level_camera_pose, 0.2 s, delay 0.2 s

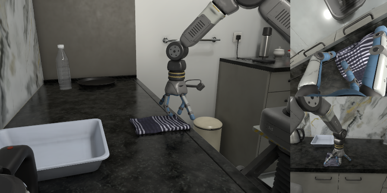R 110 288 761, -1 100 -1, -87 -1 -50, 24, tips 0 -19 123, 96 0 109, 0 18 123, -96 0 109. Camera 1134, 0 28 96, 100 1 0
R527572440499600499413499450024t500500500i500500500m500500500r500500500

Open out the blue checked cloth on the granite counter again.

R527574440
